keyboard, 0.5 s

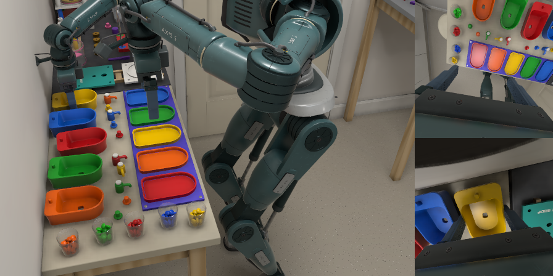R -409 769 1139, 0 100 1, -26 -1 97, 79. L -125 541 810, 0 100 0, -23 0 97, 110. Base. Camera 801, 0 63 78, 100 0 0

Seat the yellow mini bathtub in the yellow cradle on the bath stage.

R> d35 r60 s20 x10
